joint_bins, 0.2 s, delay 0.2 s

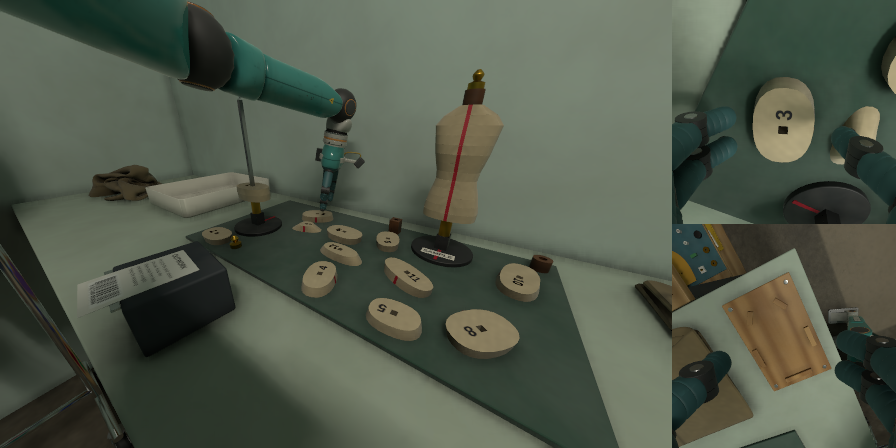R joints 109 105 -82 114 -69 95 38, 364 -398 1091, 0 0 -100, -100 8 0, 72, tips 0 -46 146, 12 44 146, -12 44 146. L joints 72 70 -66 52 -95 86 -134, 512 558 865, -12 13 -98, -68 -74 -2, 66, tips 0 42 146, 12 -41 147, -12 -41 147. Torso joints 469. Base. Head 52 24. Camera 165 72 1054, 57 72 -40, 78 -62 0

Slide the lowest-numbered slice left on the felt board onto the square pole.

128 128 128 128 128 128 128 147 128 128 128 128 128 128 128 128 128 123 126 128 127 128 122 126 134 128 128 128 128 128 128 128 128 128 128 128 128 128 128 128
